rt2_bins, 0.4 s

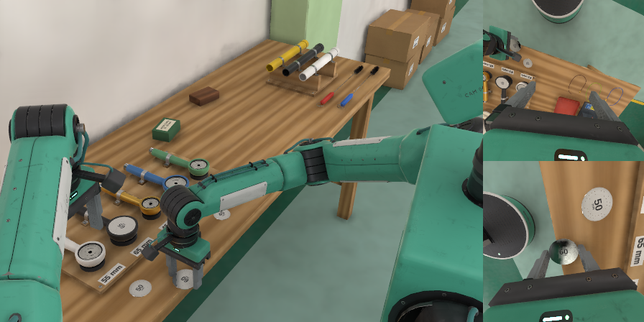R 578 -92 811, 2 -1 -100, 99 -14 2, 59. L 623 167 1117, 0 0 -100, 0 100 0, 110. Camera 156 599 1681, 32 -76 -56, -92 -40 2

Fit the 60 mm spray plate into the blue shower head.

0 131 124 142 129 133 128 127 128 128 128 128 128 128 0
